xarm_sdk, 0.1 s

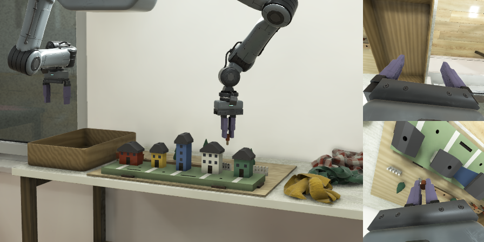R 262 -336 162, 0 0 -100, -64 77 0, 15. L 300 420 239, 0 0 -100, 11 99 0, 94. Base. Camera -1725 -988 517, 91 38 -15, 39 -92 1
right.set_servo_cartesian([261.6, -336.1, 161.9, -179.9, -0.3, -140.4])
right.set_gripper_position(138)
left.set_servo_cartesian([299.8, 419.8, 239.3, -179.8, -0.3, 173.4])
left.set_gripper_position(850)
base.move(0.0, 0.0, 0.0)

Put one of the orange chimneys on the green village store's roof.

right.set_servo_cartesian([230.0, -374.4, 179.9, -180.1, -0.3, -140.4])
right.set_gripper_position(0)
left.set_servo_cartesian([299.6, 419.8, 239.4, -179.8, -0.3, 173.4])
base.move(0.0, 0.1, 0.0)
